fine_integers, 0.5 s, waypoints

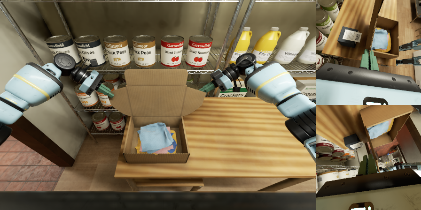R 579 -214 1073, -7 77 -64, -99 0 10, 3. L 557 224 1073, 0 -70 -71, -100 0 0, 2. Base. Head 0 44. Camera 102 0 1441, 72 0 -69, 0 -100 0
57870,-21402,107295,-16905,17659,8977,340,55714,22370,107259,17620,-17623,7266,247,0,0,0,14,7676

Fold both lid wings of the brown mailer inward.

56730,-21562,107351,-16945,17538,8802,670,54893,22212,107058,18685,-16799,7743,16,-13,8,-1,14,7666
